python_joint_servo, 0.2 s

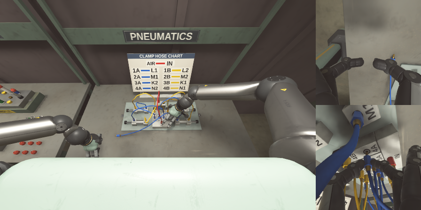R joints 76 34 -115 96 -39 -8 -13, 490 -84 92, 7 34 -94, -94 34 5, 8, tips 0 -15 143, 23 83 143, 0 11 144, -23 78 145. L joints 76 80 -122 128 -53 -29 -50, 263 369 113, -1 1 -100, 100 3 -1, 15, tips 0 17 129, 23 -103 129, 0 -16 130, -23 -102 129. Torso joints 923. Base. Head 0 57. Camera 125 2 816, 54 0 -84, 0 -100 0
right.servo_j([1.333, 0.596, -2.011, 1.679, -0.674, -0.134, -0.228])
right.gripper.move(0.008)
right.move_thumb(0.000, -0.015, 0.143)
right.move_index(0.023, 0.083, 0.143)
right.move_middle(0.000, 0.011, 0.144)
right.move_ring(-0.023, 0.078, 0.145)
left.servo_j([1.321, 1.403, -2.130, 2.239, -0.923, -0.508, -0.864])
left.gripper.move(0.015)
left.move_thumb(0.000, 0.017, 0.129)
left.move_index(0.023, -0.103, 0.129)
left.move_middle(0.000, -0.016, 0.130)
left.move_ring(-0.023, -0.102, 0.129)
torso.move(0.923)
base.move(0.000, 0.000, 0.000)
head.move(0.000, 0.999)

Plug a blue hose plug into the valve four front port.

right.servo_j([1.322, 0.592, -2.013, 1.666, -0.665, -0.135, -0.236])
right.gripper.move(0.000)
right.move_thumb(0.000, 0.013, 0.127)
right.move_index(0.023, 0.088, 0.141)
right.move_middle(0.000, -0.029, 0.116)
left.move_ring(-0.023, -0.102, 0.130)
